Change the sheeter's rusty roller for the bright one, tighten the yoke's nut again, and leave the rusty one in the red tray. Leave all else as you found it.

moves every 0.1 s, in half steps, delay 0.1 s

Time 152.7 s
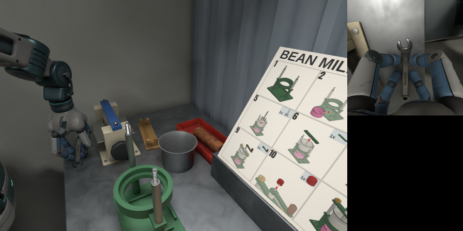C529 R422605381500600501409500542030t500475657i525500657m500525657r475500657e410500323

R500514498t500504500i496500500m500496500r505500500
Rt500504500m500496500r504500500
Rt500504500i497500500r504500500
Rt500504501i497500501m500496501r504500501
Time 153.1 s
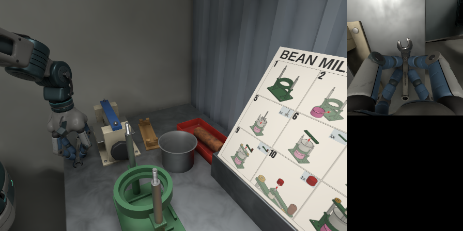C529 R422606382500600501409500542021t500480657i521500657m500520657r481500657e410500323

Rt500504501i497500501r504500501
Rt500504500i496500500m500501500r504500500
Rt500505500i495500500m500502500r499500500
Rt500506500i495500500
Ri495500500
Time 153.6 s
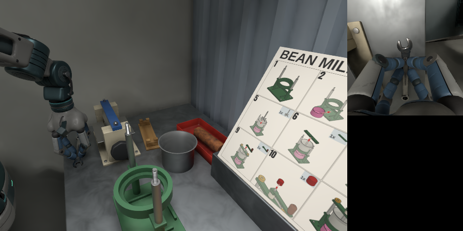C529 R422605381501600501409500542016t500485658i518500657m500520657r483500658e410500323

Rt500506500i495500500
Rt500507499i494500500
Rt500508499i493500499
Ri492500499
Ri493500498
